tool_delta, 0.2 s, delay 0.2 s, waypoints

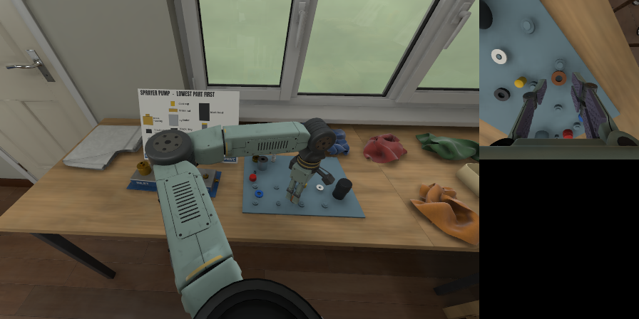R 200 538 395, -1 100 -1, -68 -1 -73, 44. Base. Camera 1321, 0 69 72, 100 0 0

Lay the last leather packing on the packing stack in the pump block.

R500500501501500500500 B500499500
